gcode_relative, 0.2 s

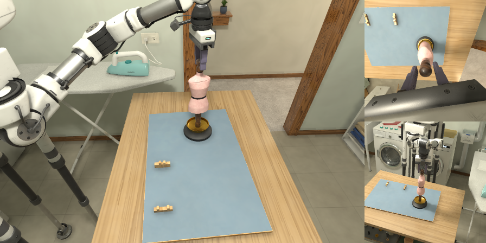R 738 298 341, 0 0 -100, -36 93 0, 39. Base. Camera 728 -407 680, -6 75 -65, 100 7 -2

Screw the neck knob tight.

G91 G1 X-0.1 Y0.5 Z-0.1 A0.0 B0.0 C6.0 S39.1
